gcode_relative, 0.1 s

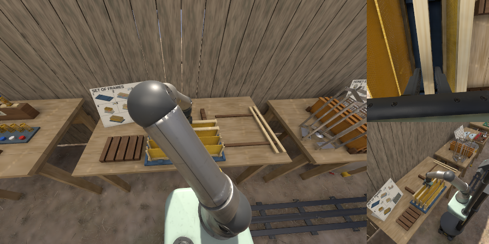R 470 110 131, 0 0 -100, 100 0 0, 26. Base. Camera 9 145 761, 64 -4 -77, -6 -100 0

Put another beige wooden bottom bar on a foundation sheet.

G91 G1 X0.0 Y0.0 Z0.0 A0.0 B0.0 C0.0 S31.2
